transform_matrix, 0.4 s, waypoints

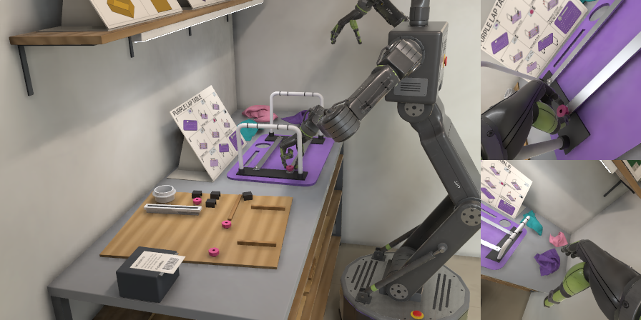R 353 -345 410, -1 0 -100, 100 -1 -1, 96, tips 15 -12 123, 21 106 124, 4 106 125, -13 107 122, -28 104 102. L 408 231 40, 0 14 -99, -100 3 0, 12, tips 17 -29 124, 15 -67 125, 7 -45 63, -10 -43 56, -22 -41 51. Base. Camera -176 1846 742, 41 -84 -36, -91 -42 -5
right matrix: 0.006 1.000 -0.008 0.353 1.000 -0.006 0.000 -0.345 0.000 -0.008 -1.000 0.410; gripper: 0.096; thumb: 0.015 -0.012 0.123; index: 0.021 0.106 0.124; middle: 0.004 0.106 0.125; ring: -0.013 0.107 0.122; little: -0.028 0.104 0.102
left matrix: -0.026 -1.000 0.001 0.408 -0.989 0.025 0.143 0.231 -0.143 0.003 -0.990 0.040; gripper: 0.012; thumb: 0.017 -0.029 0.124; index: 0.015 -0.067 0.125; middle: 0.007 -0.045 0.063; ring: -0.010 -0.043 0.056; little: -0.022 -0.041 0.051
base: 0.000 0.000 0.000

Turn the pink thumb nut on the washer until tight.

right matrix: 0.006 1.000 -0.009 0.353 1.000 -0.006 -0.001 -0.345 -0.001 -0.009 -1.000 0.410
left matrix: -0.029 -1.000 -0.001 0.408 -0.989 0.029 0.143 0.232 -0.143 0.005 -0.990 0.041; gripper: 0.025; thumb: 0.015 -0.019 0.124; index: 0.016 -0.075 0.125; middle: 0.007 -0.043 0.070; ring: -0.010 -0.042 0.059; little: -0.022 -0.040 0.054
